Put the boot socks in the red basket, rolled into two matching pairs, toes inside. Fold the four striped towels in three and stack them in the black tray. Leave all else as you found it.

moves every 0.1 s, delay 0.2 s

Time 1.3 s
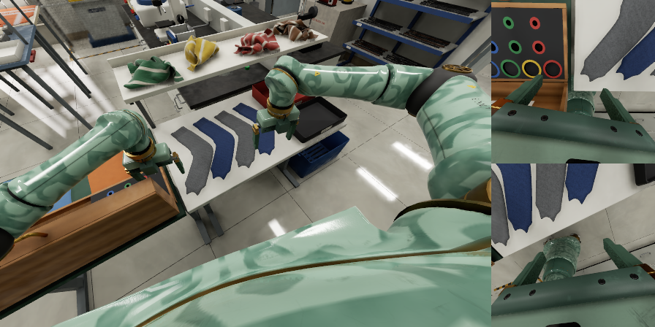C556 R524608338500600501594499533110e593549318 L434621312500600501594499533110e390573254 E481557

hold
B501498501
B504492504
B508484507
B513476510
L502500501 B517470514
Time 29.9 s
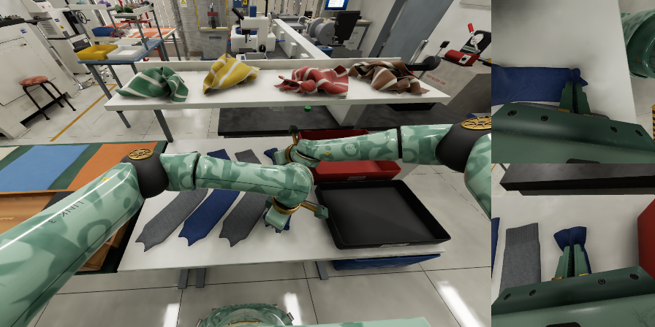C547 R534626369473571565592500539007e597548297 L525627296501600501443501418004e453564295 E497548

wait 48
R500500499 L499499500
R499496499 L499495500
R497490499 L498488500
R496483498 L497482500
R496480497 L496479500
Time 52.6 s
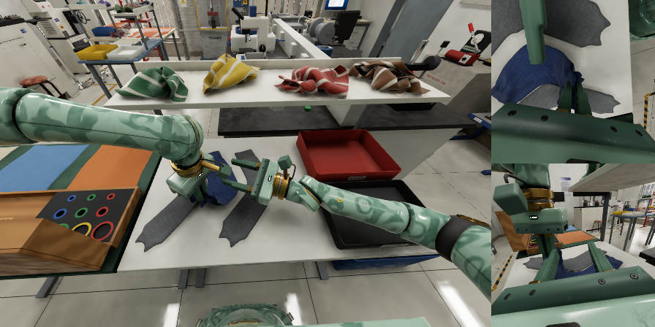C547 R489591319406500533533480593055e606586272 L470603308501600501451501413007e403528289 E497548

L506480519500494500500
L507481520500494500500
L507481520500494500500
L506483518500494500500
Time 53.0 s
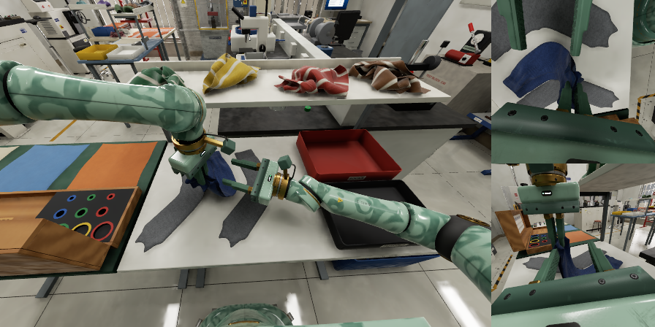C547 R489591319406500533533480593055e606586272 L472594315500600500459500409007e407522289 E497548

L504487513501496500500
L503492508501497500500
L501496504
hold
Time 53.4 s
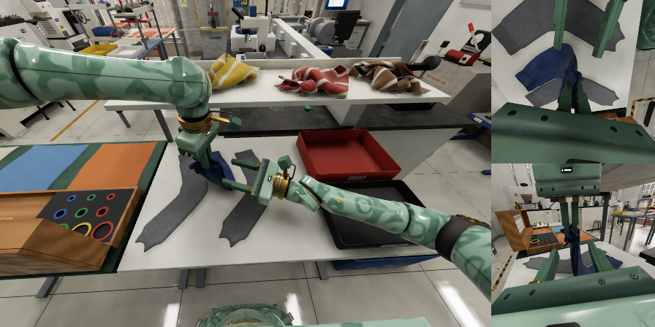C547 R489591319406500533533480593055e606586272 L475587323500600500466500406007e411519290 E497548

hold
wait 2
L502500498
L506500496
L511499494
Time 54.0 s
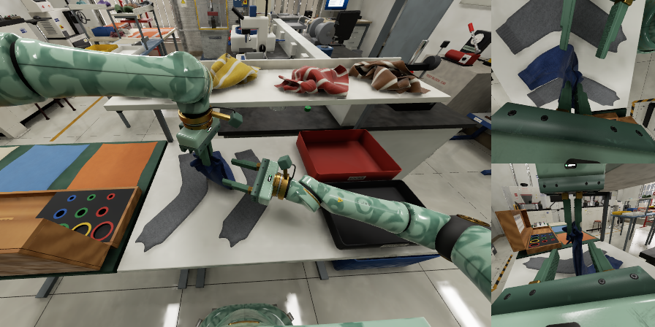C547 R489591319406500533533480593055e606586272 L475586324500600501467501406007e412518291 E497548

L515499492
L518499491
L519500491
L520500492
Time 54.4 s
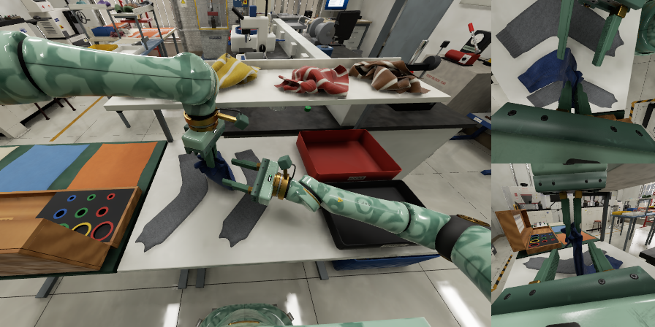C547 R489591319406500533533480593055e606586272 L480586321500600501467501406007e416518292 E497548

L521500493
L520500495e517495503
L518500496
L513500497
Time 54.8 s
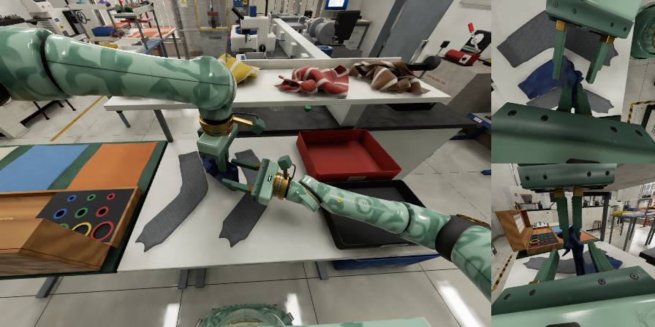C547 R489591319406500533533480593055e606586272 L489587318500600501467500406007e423516293 E497548

L508500497
L504500498
hold
hold
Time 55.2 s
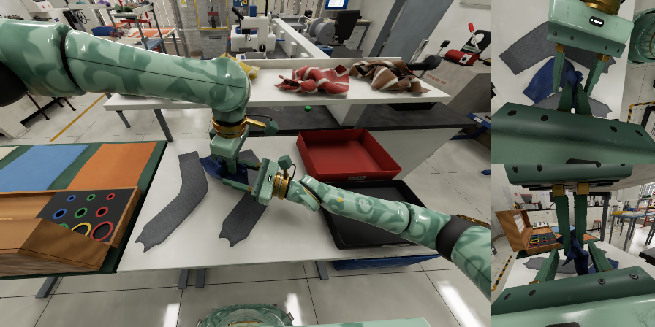C547 R489591319406500533533480593055e606586272 L493587317500600501467501406007e427516294 E497548

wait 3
R500500499500500500460
R500500499500500500460
R500499499501500500460
R498499495501499500482
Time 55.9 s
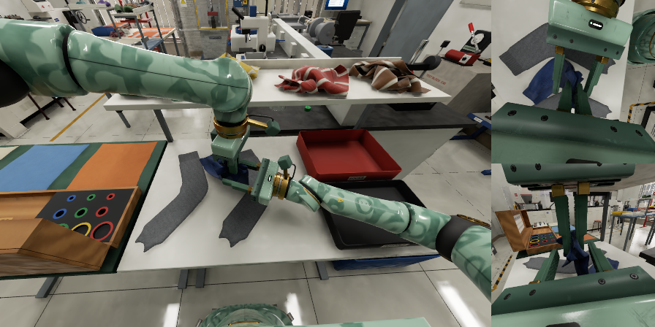C547 R489591319406500533533480593045e606586271 L494587317500600501467501406007e427516294 E497548

hold
hold
hold
hold
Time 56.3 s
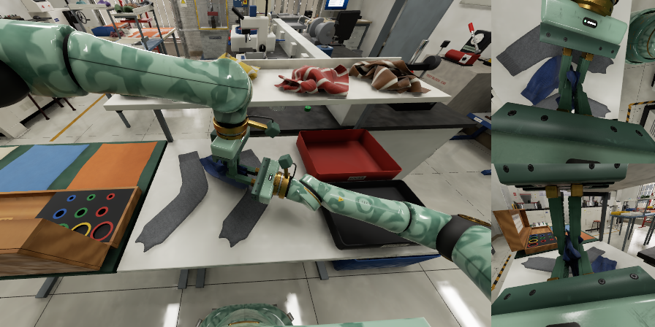C547 R489591320406500534533480592016e607586272 L494587316500600499466499406007e427516294 E497548

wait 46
L500499504502500499523
hold
R497499495
L501497508
R495498490500498501500
